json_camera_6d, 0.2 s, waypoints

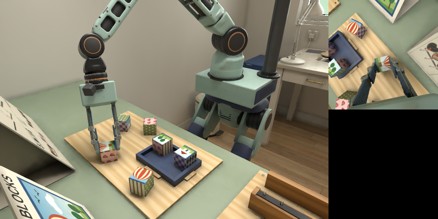R -169 102 673, 12 98 14, -95 16 -26, 44. Base. Camera 453, -2 -89 -46
{"arm": {"position": [-0.169, 0.102, 0.673], "rotation": [0.281, 0.105, -0.954, -0.952, 0.158, -0.263], "gripper": 0.044}, "base": [0.000, 0.000, 0.000]}

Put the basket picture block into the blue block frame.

{"arm": {"position": [-0.169, 0.091, 0.667], "rotation": [0.281, 0.105, -0.954, -0.952, 0.157, -0.263], "gripper": 0.032}, "base": [0.000, 0.000, 0.000]}
